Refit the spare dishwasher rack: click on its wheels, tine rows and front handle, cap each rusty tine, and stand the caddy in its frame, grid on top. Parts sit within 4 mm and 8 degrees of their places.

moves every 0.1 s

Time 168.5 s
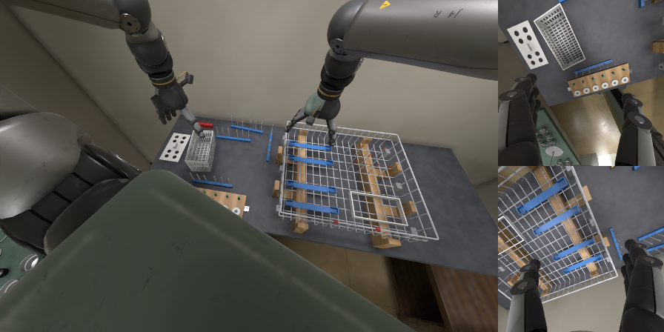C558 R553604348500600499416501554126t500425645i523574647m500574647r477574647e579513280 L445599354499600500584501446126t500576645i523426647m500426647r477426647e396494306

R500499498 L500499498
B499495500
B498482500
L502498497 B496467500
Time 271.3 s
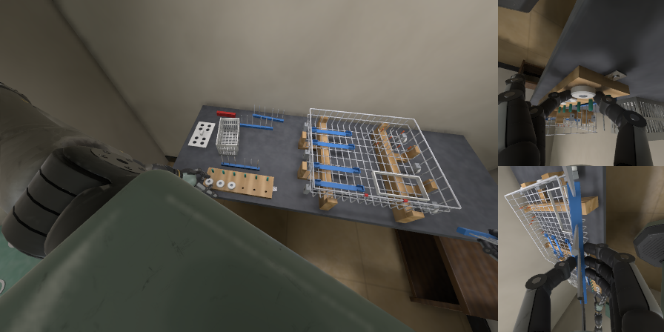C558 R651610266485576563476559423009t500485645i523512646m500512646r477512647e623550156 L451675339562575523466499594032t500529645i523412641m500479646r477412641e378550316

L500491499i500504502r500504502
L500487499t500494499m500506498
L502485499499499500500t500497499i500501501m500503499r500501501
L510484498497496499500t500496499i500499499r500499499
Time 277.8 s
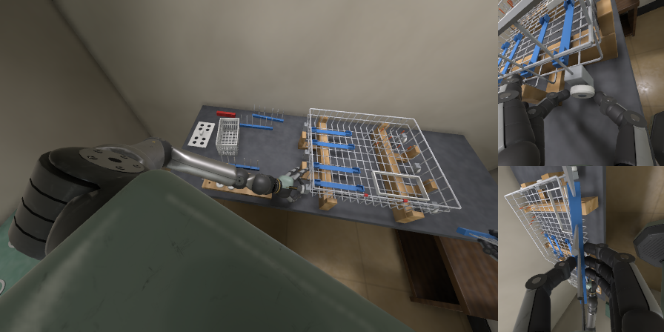C558 R651611265485576563476559423009t500485645i523512646m500512646r477512647e622550156 L555671328578559519483549415037t500530645i523410639m500475647r477410639e425606330

Lt500506500i500496497m500493500r500496497
Lt500505500i500492494r500492494
Lt500502500i500490493r500490493
Ri500492497m500495499 Li500492494r500492494
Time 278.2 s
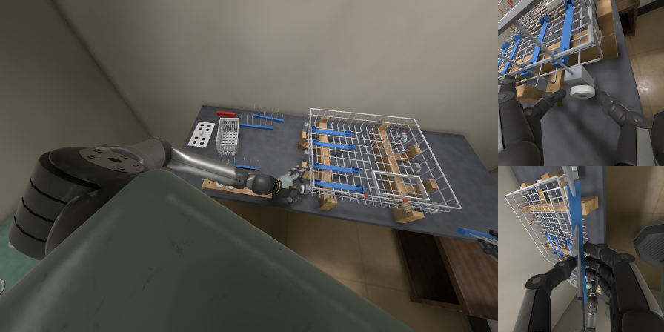C558 R651611265485576563476559423009t500485645i523512646m500512646r477512647e622550156 L555671328578559519483549415048t500534645i523402633m500469647r477402633e425606330

Li500494495r500494495
L498500500
L494500500
L489500500t500498500m500502500
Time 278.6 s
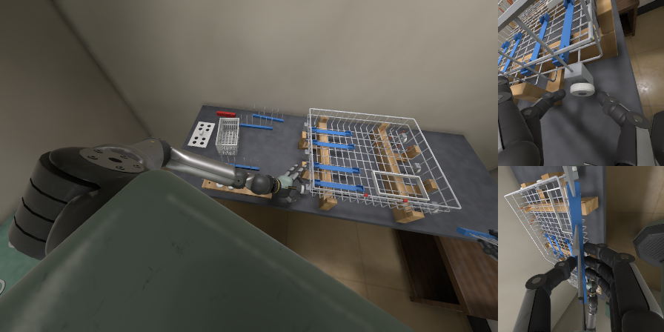C558 R651611265485576563476559423009t500485645i523512646m500512647r477512647e622550156 L553671328578559519483549415048t500534645i523398630m500468647r477398630e424605330

L488499501t500499500
L490498501500500500500t500495499i500502502m500508498r500502502
Lt500497500i500499500m500502500r500499500
Li500501500m500504500r500501500
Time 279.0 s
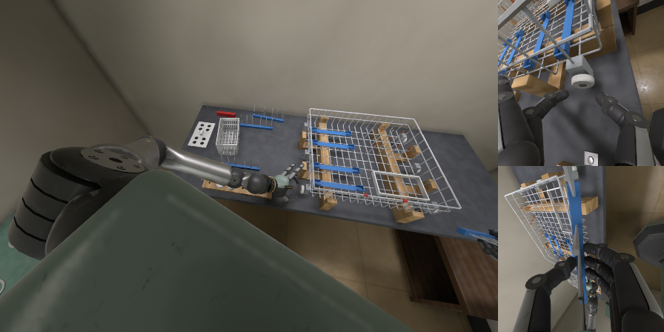C558 R651610265485576563476559423009t500485645i523512646m500512647r477512647e622550156 L551671328578559519483549415041t500531644i523398629m500473646r477398629e422604330

Lt500495499i500502502m500506499r500502502
Lt500498500i500499499m500502500r500499499
L498499500t500495500m500504500
Lt500493501i500497497m500505501r500497497
